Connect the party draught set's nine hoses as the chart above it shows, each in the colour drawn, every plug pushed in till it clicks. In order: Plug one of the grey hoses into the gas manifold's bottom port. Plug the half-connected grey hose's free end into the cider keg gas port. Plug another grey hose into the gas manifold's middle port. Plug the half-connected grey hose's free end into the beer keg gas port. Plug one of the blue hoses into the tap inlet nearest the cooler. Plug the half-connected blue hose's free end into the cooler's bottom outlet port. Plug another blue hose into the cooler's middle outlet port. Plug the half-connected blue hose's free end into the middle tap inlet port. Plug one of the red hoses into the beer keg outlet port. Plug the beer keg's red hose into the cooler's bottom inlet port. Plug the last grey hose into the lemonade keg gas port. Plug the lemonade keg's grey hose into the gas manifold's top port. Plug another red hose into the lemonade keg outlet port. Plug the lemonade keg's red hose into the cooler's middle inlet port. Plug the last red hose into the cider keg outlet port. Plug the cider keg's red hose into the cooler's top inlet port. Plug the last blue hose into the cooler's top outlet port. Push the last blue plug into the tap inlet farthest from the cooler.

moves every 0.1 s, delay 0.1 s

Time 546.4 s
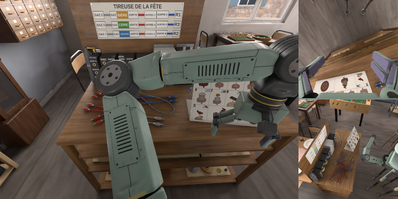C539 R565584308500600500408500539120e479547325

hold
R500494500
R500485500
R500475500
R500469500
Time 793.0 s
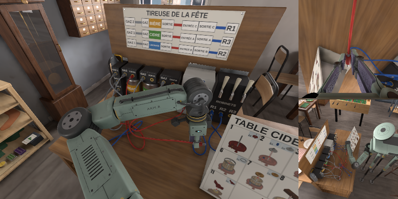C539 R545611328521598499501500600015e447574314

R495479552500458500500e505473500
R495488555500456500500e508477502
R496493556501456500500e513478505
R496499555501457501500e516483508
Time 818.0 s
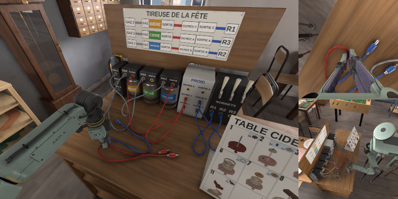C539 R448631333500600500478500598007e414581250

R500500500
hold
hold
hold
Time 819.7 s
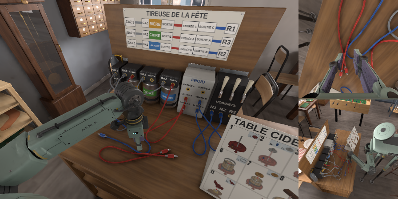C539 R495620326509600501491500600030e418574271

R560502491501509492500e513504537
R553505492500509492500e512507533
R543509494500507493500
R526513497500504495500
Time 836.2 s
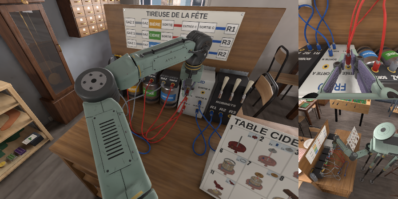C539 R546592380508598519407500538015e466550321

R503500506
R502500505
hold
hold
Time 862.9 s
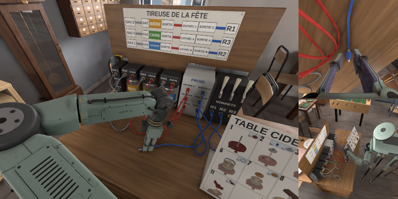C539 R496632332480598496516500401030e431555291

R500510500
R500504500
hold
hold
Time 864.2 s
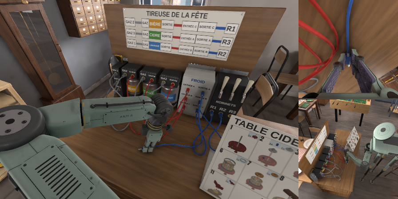C539 R496636332480598497516500401015e431557292

hold
hold
R501487503
R505472507
R514459512500501500500e512480507
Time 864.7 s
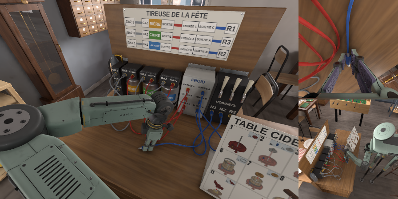C539 R497630333481598497516500401015e432554291

R526454514499504500500e521477517
R542456513498508500500e531479529
R554465510497512500500e539485538
R561473509496517500500e546491543
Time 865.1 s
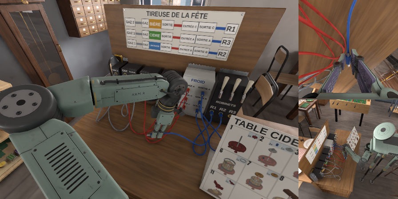C539 R513613338480598497506498400015e443547302

R563476508494521500500e551493542
R562479507494525500500e554496538
R564480507493529501500e559497536
R562483506493532502500
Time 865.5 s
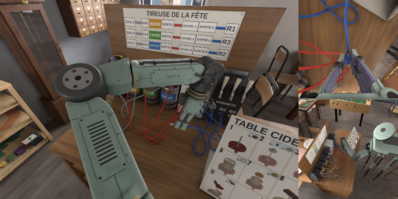C539 R538604341478597495472488405015e466544318

R562486506493535503500
R559491506493537504500
R559495506494539506500
R556501505495541507500e569507512
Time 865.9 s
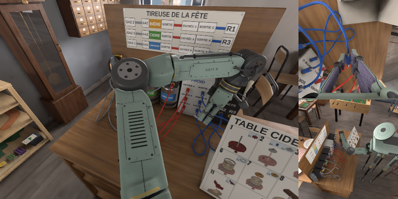C539 R563599344469595498430476433015e493547328

R554508505495542508500e565507506
R550515505496543509500e559510502
R547522505498543509500e553512499
R544528506500544510500e546514497
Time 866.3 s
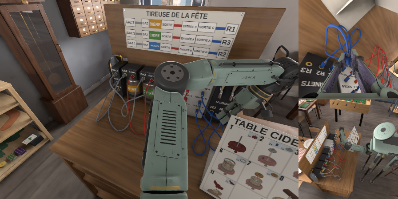C539 R585605345460591513409462485015e519551329

R540531509502542509500e538513496
R534531514502536508500e529513496
R527527518502528505500e520512498
R517519519502516502500e509510500
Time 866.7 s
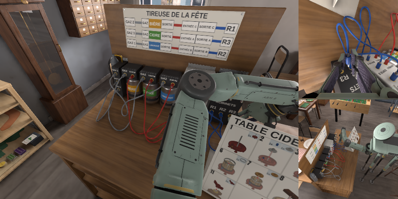C539 R599616350461585535418451529015e533556327

R508512518e506505500
R501505512e499503501
Re499501501
hold
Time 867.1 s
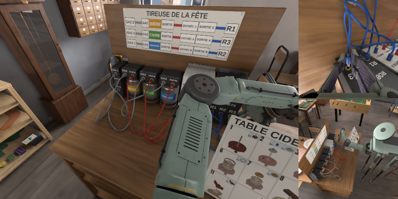C539 R601619355463585538420450533015e534558328

R500501500
hold
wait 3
R500501500
hold
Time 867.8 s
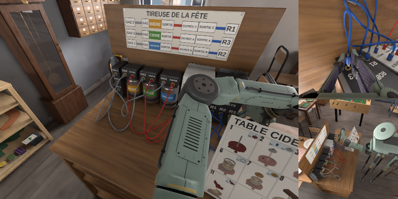C539 R601619355463585538420450533015e534558328

hold
hold
hold
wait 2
R501499502500501500500
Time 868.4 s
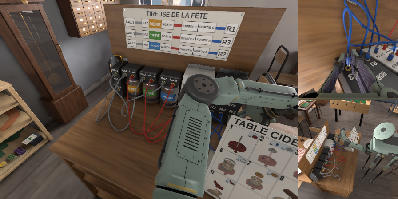C539 R601620355463585538420450533015e534558328

R502499504
R502500505500501500500
R502501505
R503500506
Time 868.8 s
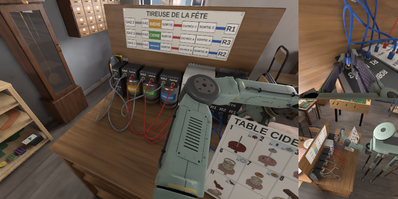C539 R602620357464585539420450534015e535559328

R503499506
R502500505500500500500
hold
hold
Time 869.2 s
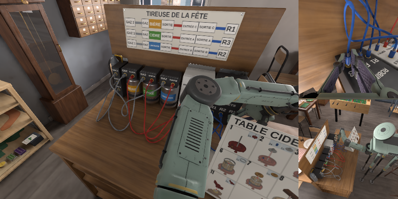C539 R603619358463585538420450534015e536559327

hold
R502500505
R504500509
R505500512
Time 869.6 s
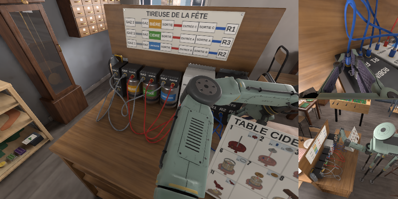C539 R603619359463585537421450535015e537560327

R505501514
R504501512
R503501508
R501500503
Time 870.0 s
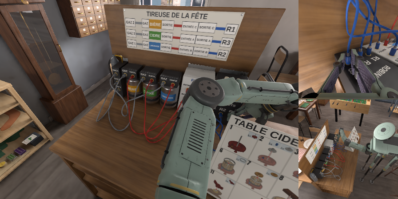C539 R604619361462585536421450534015e538561327

R499500499
R499500498
hold
hold
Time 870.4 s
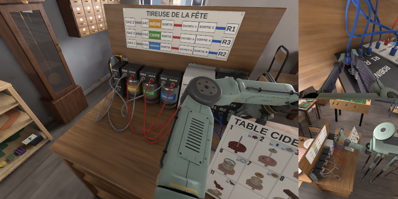C539 R604619360464585539420450534015e536560327

R499500499500500500515
hold
hold
hold
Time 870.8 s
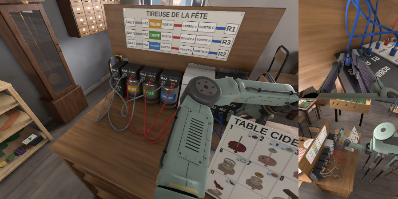C539 R603620360464585539420450534027e536560327

hold
hold
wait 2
R499493489e499491498
R497484478
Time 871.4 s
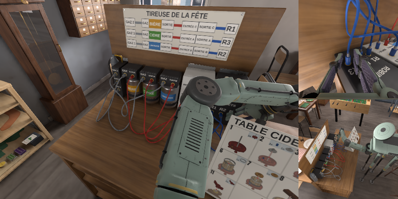C539 R603619358463585538420450534030e536559327

R490467475499500498500
R482454479498500496500
R473445488497499494500e463469499
R468444494496499493500e457469498
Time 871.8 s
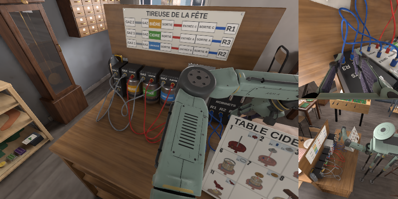C539 R597602350468587537418455535030e526549327

R462447499496499492500e450474497
R457452502495500491500e444481497
R449460503495499490500e435488496
R444470503494499489500e429496494
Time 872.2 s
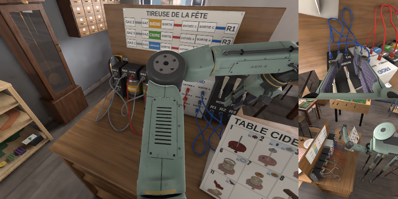C539 R580582350480593532413468537030e503540326

R438481503494499487500e422506491
R437489503493499486500e422517488
R435494503493499486500e423525484
R437495503494499487500e431528481
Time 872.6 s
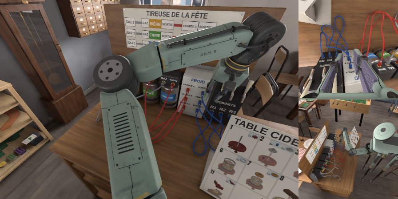C539 R554576351498597524408489538030e471545321

R443492501495500491500e443518476
R453488500497500494500e457501472
R467487498e472493476
R479489498e485494485
